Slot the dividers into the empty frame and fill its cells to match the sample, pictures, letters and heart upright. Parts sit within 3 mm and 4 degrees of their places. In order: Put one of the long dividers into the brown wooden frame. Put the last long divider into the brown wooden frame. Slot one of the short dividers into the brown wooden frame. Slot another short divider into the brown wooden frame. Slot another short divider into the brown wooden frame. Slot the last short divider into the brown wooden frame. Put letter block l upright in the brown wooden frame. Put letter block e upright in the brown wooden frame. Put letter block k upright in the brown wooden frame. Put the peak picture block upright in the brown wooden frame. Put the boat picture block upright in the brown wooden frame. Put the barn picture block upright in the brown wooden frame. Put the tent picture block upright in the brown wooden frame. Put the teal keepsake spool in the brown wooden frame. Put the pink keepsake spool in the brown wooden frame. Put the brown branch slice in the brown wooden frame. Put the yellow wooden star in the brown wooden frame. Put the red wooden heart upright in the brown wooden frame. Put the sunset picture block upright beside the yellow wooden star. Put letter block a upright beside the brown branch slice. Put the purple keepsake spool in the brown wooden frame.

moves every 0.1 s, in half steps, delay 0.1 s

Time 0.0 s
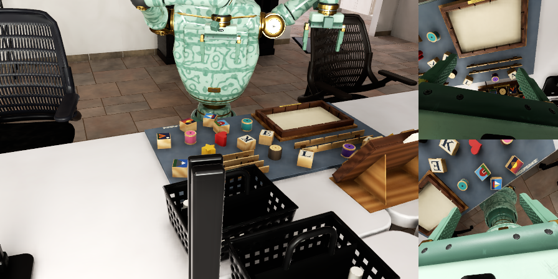C530 R514601569500600501400500505110e445550590 L609591582500600500600500495110e633535650

hold
R491498504 L499498502
R478498505500504500500
R451496510500508500500
R423494518500510500500
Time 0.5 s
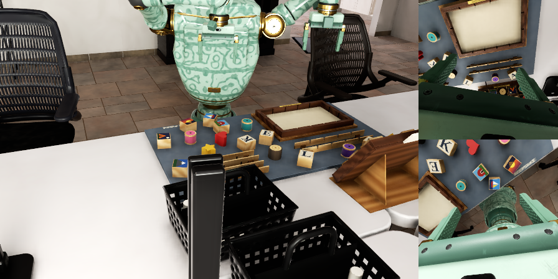C530 R511601570500600501400500507110e443549590 L609591582500600500600500495110e633534650

R398494523500514500500
R383498525500520500500
R374502527502526501500
R373506529501530503500 L500500500
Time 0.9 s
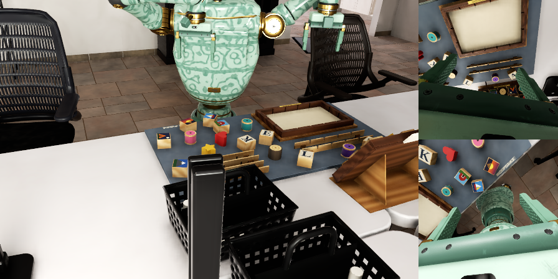C530 R489601575501600500402501519110e423550596 L608591582500600500600500495110e633534650

R373512529501530503500
R373516529501532503500
R373520526502530501500
R374522527500526500500
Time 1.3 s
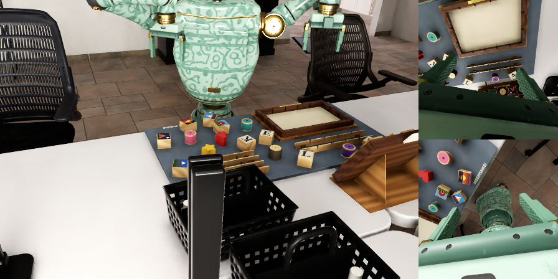C530 R462604581501600500409501540110e400554610 L609591582500600500600500495110e633535650

R380522526499522502500
R391520526501518503500
R415514520501512503500
R445510513501508503500
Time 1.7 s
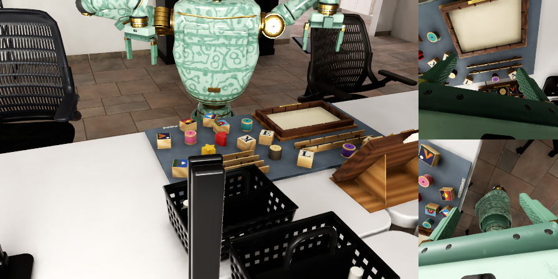C530 R439608587501600499415501553110e383564629 L608591582500600500600500495110e633535650

R471504505
R489502503
hold
hold
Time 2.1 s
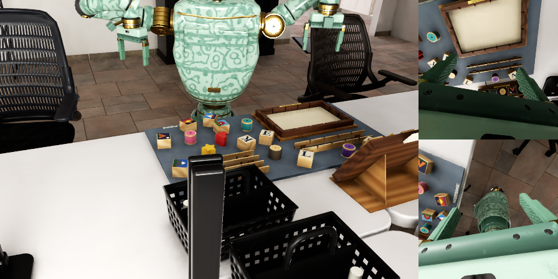C530 R433610588500600500417500555110e380567635 L608591582500600500600500495110e633535650

hold
L501500503
L507502504499500502500
L515506507499500506500
L523512512499500509500
L528520515498502511500
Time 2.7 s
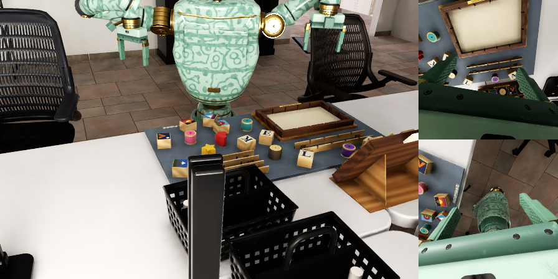C530 R433610588500600500417500556110e380567635 L610592583498600500600502495110e634536651

L527528517496504514500
L524538515497508517500e544576520
L516548512497514519500e545590512
L504558505499520521500e542598500
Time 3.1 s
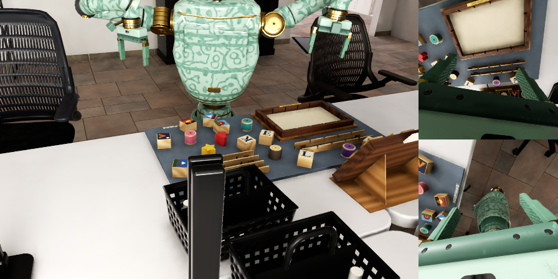C530 R433610588500600500417500555110e380567635 L616598586487599498599513492110e642548656

L487562499499526521500e536602485
L469564490497532519500e528606466
L449562480495540516500e520606449
L433556472494548513500e508594427
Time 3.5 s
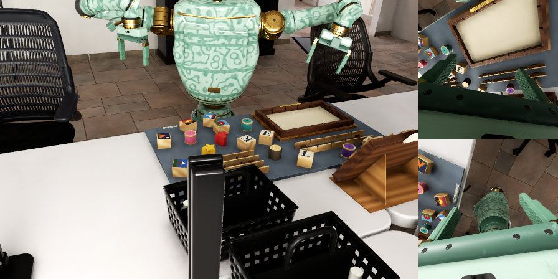C530 R433609588500600500417500555110e380567635 L613611586471596500592528474110e650570654

L418546465492554509500e497582411
L410534463489558503500e484564401
L407520463486560496500e473540393
L408510466485560490500e464520392
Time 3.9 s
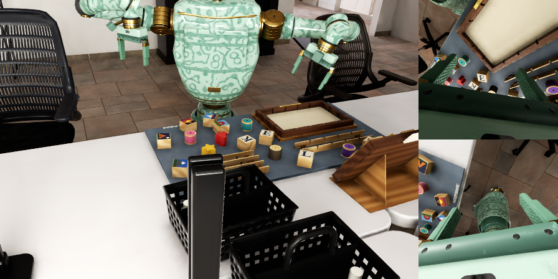C530 R433609588500600500417500556110e380567635 L597621578467594507573531439110e649588636

R499498502 L413502469485558486500e459502399
L424496474485554483500e456486409
L436490478484548480500e454476419
L445488482484542480500e457472433
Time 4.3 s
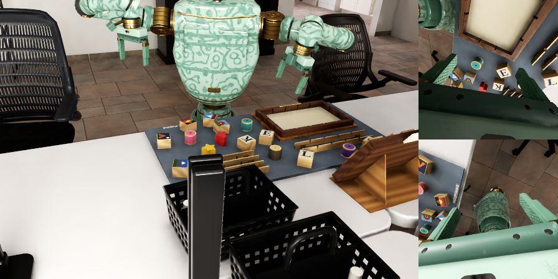C530 R433609588500600500417500556110e380567635 L579623572480598509542517411110e640589614

L457488485486536482500e460470447
L470488488487528483500e466470460
L479490492490520486500e475476472
L486494496494512491500
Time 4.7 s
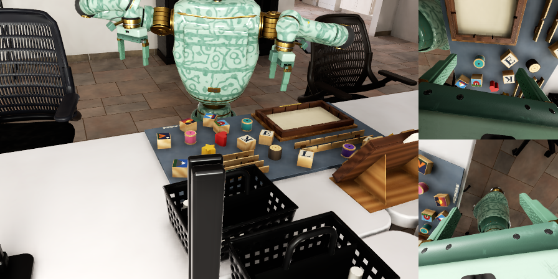C530 R433609588500600500417500555110e380567635 L569620568498600502516502401110e631582601

hold
hold
hold
hold
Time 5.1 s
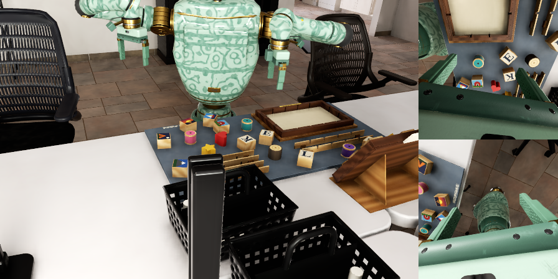C530 R433609588500600500417500555110e380567635 L567620567500600500513500401110e630581600

hold
R500506500e499514494 L500506500e501498498
R501522498e497540486 L501522498e504502498
R499540497503500499500e496564481 L499540497503500499500e506516494
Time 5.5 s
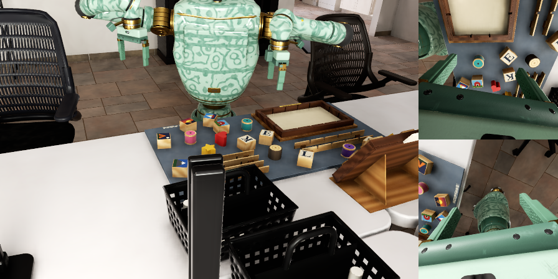C530 R433612588500600500417500556110e380571634 L567622567500600500513500401110e630581600

R499552497e493572481 L499550497e505528492
R500550500e493568484 L500550500e507532493
R501542503e494558487 L501542503e509532494
R501536503e496556488 L501536503e507530493
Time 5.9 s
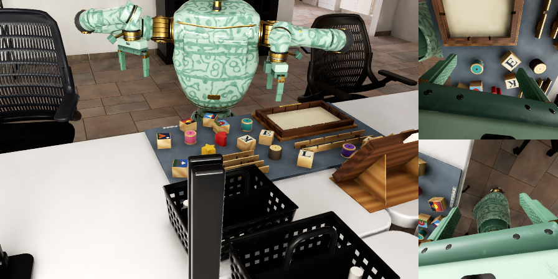C530 R433621587500600501417500556110e379582631 L567631567500600501513501401110e631586598

R501532503e496556488 L501532503e507528493
R501520503e497550486 L501518503e509520494
R500506504498500499500e500528493 L500504504497500501500
R501498503
